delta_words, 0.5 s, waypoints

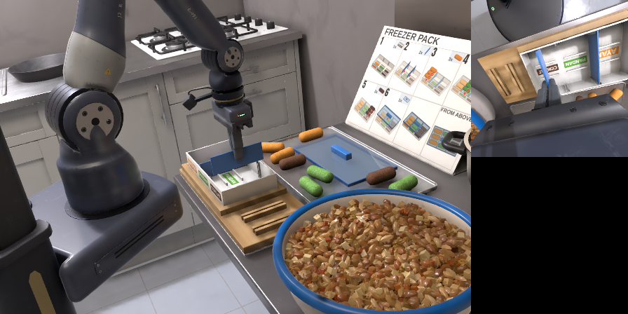R -60 459 992, 0 100 -1, -40 1 92, 2. Base. Camera 1347, -6 43 90, 99 14 0

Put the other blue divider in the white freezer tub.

R left 14 down 11 away 32 tipaway 0 close 2 B500500500
